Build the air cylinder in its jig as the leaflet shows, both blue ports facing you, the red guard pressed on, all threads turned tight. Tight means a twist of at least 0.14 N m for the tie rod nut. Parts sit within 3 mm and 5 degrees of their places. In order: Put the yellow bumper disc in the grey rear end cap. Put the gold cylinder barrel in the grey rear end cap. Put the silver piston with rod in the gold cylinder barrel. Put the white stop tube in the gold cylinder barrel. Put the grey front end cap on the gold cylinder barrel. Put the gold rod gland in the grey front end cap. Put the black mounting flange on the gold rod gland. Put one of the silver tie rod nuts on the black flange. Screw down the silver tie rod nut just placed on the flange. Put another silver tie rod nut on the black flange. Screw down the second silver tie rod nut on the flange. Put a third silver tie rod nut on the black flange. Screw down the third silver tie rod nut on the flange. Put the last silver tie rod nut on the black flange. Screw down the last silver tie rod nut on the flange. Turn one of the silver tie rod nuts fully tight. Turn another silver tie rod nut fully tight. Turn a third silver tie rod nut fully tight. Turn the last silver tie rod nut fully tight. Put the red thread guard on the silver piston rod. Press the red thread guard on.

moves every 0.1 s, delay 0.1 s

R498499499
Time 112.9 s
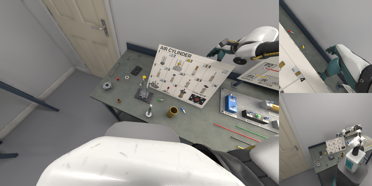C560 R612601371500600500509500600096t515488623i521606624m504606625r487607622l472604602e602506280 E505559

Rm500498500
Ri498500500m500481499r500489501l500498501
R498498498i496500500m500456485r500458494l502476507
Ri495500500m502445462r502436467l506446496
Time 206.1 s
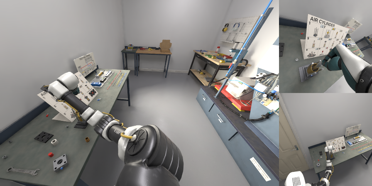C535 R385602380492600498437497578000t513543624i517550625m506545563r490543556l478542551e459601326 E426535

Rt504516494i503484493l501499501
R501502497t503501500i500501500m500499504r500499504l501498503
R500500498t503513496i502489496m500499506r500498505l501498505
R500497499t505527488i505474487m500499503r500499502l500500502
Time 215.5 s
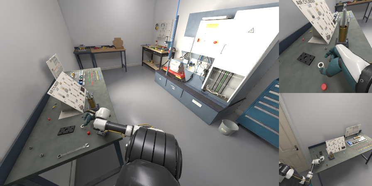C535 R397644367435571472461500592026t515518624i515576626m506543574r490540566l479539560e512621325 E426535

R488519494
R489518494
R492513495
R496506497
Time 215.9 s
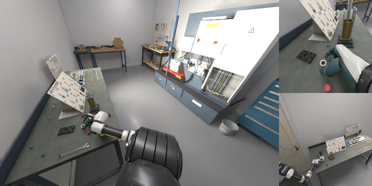C535 R393652365435571472461500592026t515518624i515576626m506543574r490540566l479539560e507625319 E426535

hold
hold
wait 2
Rt500504500i500495500
hold
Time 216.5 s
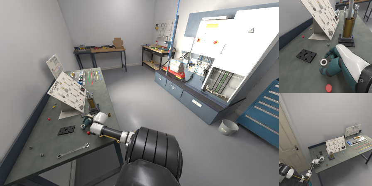C535 R393652365435571472461500592026t515518624i515575626m506543574r490540566l479539560e506625319 E426535

Ri500494500
Rt500504500i500494500
Ri500494500
Rt500503500i500494499
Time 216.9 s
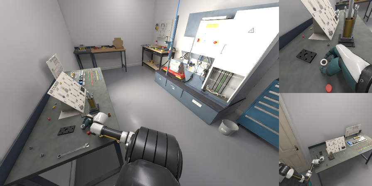C535 R393652365435571472461500592019t515522624i515569626m506543574r490540566l478539560e506625319 E426535

Rt500503500i500494500
Rt500504500i500495500
Rt500502500i500498500
Rt500506499i501495498m500500499r500501499l500500499
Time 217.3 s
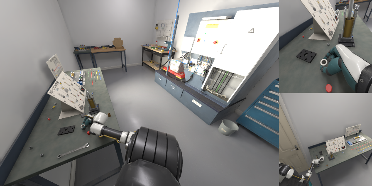C535 R393652365435571472461500592014t515524624i515564626m506543574r490540566l478539560e506625319 E426535

Rt500510497i501491496m500500497r500500497l501500497
Rt500511497i501490496
Rt501512497i501489497m500500497r500500497l501501497
R500498499m500500497r500500497l501501497
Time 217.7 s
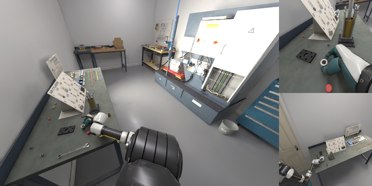C535 R393652365435571472461500592013t515526624i515563625m506544571r490540563l479539557e506625319 E426535

Rm500500497r500500497
Rm500500497r500500497l500500498
hold
Rm500500497r500501497l500500498
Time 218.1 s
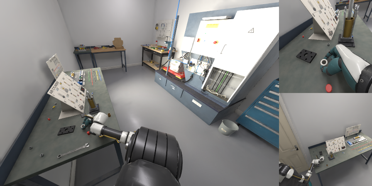C535 R393652365435571472461500592013t515526624i515563625m506544568r490540560l479540554e506625319 E426535

R500495499
R500489499m500500497l500501498
R500479502
R501467508m500501498r499501499
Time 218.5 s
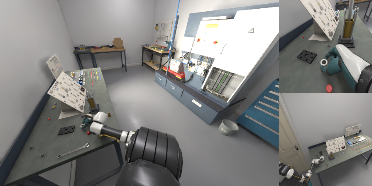C535 R393650365435571472461500592013t515526624i515563625m506544565r490541557l479541552e506625319 E426535

R501458517
R501454527
R500453534r500501499l500501499
R500454536501500499500
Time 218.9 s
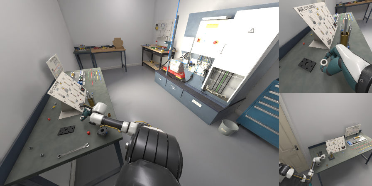C535 R393634374435571472461500592013t515526624i515563625m506545563r490542557l478541552e507618329 E426535

R500454537
R500454537500500499500
R499454537
R498453537500501499500
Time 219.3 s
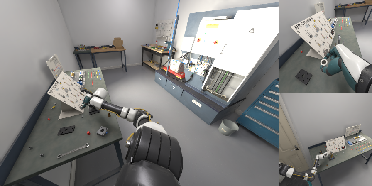C535 R393614390436571472461501592013t515526624i515563625m506545563r490542556l478542551e503602344 E426535

R497454536499501499500
R496455536499501499500
R497461538
R498471539
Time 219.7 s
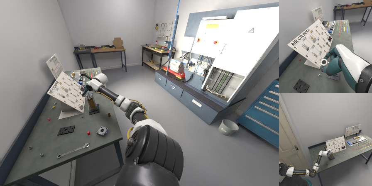C535 R392599404436572472462502592013t515526624i515563625m506545563r490542556l478542551e495595347 E426535

R500483534501501501500
R501495523
R502501512501501501500
R502500504
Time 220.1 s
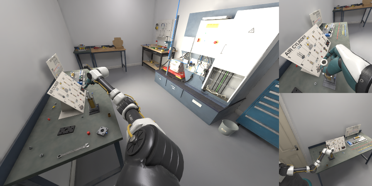C535 R392594416436571472462502592013t515526624i515563625m506545563r490542556l478542551e484588348 E426535

hold
hold
hold
hold
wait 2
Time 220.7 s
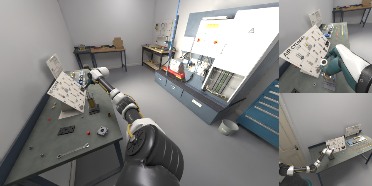C535 R392595417435571473462501593013t515526624i515563625m506545563r490542556l478542551e483588349 E426535

hold
hold
R502497498
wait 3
R502502498500500501500
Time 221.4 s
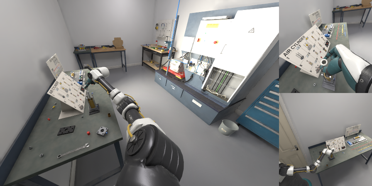C535 R392595417435571473462501593013t515526624i515563625m506545563r490542556l478542551e483588349 E426535

R502506497500501502500
R502509497
R502510497
R501513498
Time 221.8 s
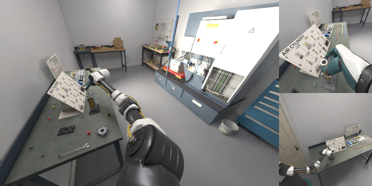C535 R392598417434570473463500593013t515526624i515563625m506545563r490542556l478542551e486590348 E426535

R501517498
R501520498
R501523498
R502527498
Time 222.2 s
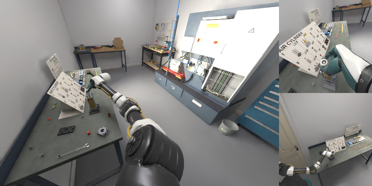C535 R392606417434570473463501593013t515526624i515563625m506545563r490542556l478542551e487592348 E426535

R502530498
R502531498
R501529497
R501523497
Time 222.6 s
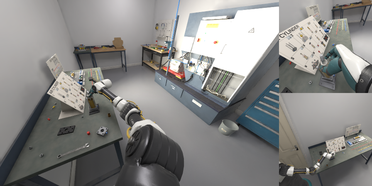C535 R393618416434570473463501593013t515526624i515563625m506545563r490542556l478542551e487596346 E426535

R501515498
R501510498t498512498m500500499r500501500
hold
hold
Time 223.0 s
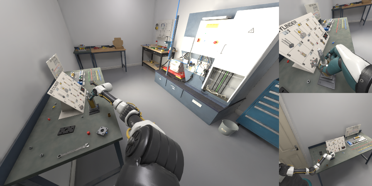C535 R393624417434570474463500593014t516525624i515563625m506545563r490543556l478542551e487598344 E426535

hold
R501498499500500500500
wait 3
Rt499511498i502491498
Rt500504499i501496499
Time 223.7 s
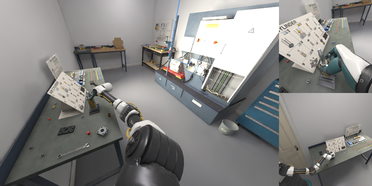C535 R393624417434570474464500593014t516525624i515563625m506545562r490543556l478542551e487598344 E426535

Rt500499500i500501500
Rt500497500i499503500
R500498498t500496500i500505500
Rt499487500i500517500m500499504r500498503l500499503
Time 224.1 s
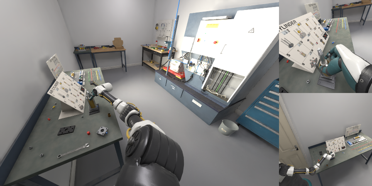C535 R393624417434570474464500593018t516522625i515565625m506545562r490543556l478542551e487598344 E426535

Rt499486499i500514500m500498507r500497504
Rt499492500m500498508r500498506l501498506
Rt499500500m500500506l500499503
Rt500503500m500501505l500500503
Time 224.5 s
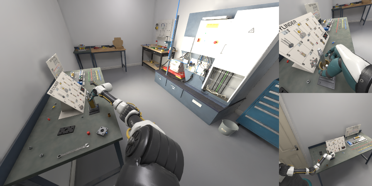C535 R393624416434570474463500593036t515511624i515580625m506543570r490540562l478540556e487598344 E426535

Rm500501504r500500502l500500502
Rm500501504r500500502
Rr500500502
Rm499500503r500500502l501500501
Rm499500502r500500502
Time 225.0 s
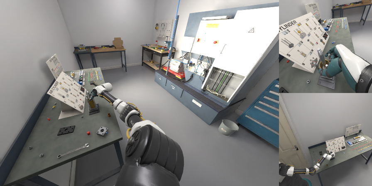C535 R393624416434570474463500593033t515513624i515580625m506544576r490540565l478540558e487598344 E426535

hold
R502497499t500491500i500510500l500499501
R507495501t500490500m500501500
R516490504m500500499
R528483506500500499500
R535484501500502496500i500501500m501500499
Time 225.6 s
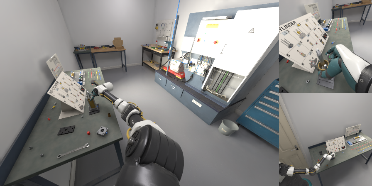C535 R395623417434570474463500593047t515505624i515589625m506544576r490540566l478539559e490597345 E426535

R532502483500505491500
R525522465501508488500m500500499
R518533454501509488500
R515534451501511490500
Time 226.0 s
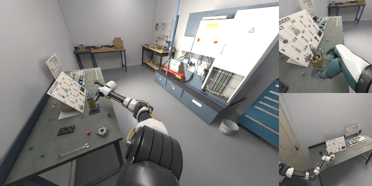C535 R407624413440577478470503595049t515503624i515590625m506544575r490540566l478539559e507596348 E426535

R514532449501513494500
R515528448501514498500
R519523446502515502500
R523517446502516505500
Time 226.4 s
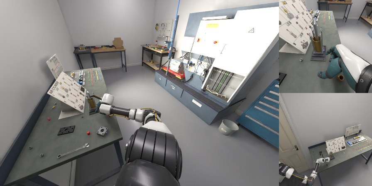C535 R414637394445583490487503599049t515503624i515590625m506544574r490540566l478539559e518604341 E426535

R528512445502517508500
R531507447501516509500
R535503448502516510500
R536500451502515511500
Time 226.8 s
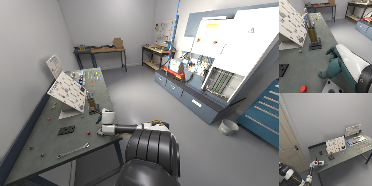C535 R426643371436576507512500599049t515503624i515590625m506544574r490540566l478539559e534617323 E426535

R534499455502514511500
R530499462502512510500
R521499473502508507500
R511499484502504504500
